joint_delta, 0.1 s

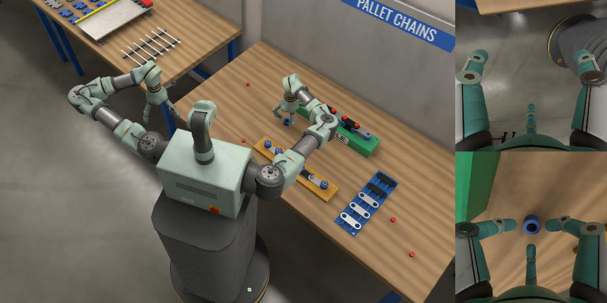R joints 80 24 -88 71 -130 102 39, 595 -157 854, 0 0 -100, -91 41 0, 51, tips 0 -34 136, 29 17 134, -29 17 134. L joints 105 78 -93 132 -120 119 -76, 331 362 1009, 0 0 -100, 0 -100 0, 142, tips 0 82 147, 71 -41 147, -71 -41 147. Torso joints 359. Base. Camera -574 -346 2294, 51 23 -83, 35 -94 -4

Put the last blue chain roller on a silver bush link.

R478497501490494478507494t500502498i496498498m504498498 B500500500
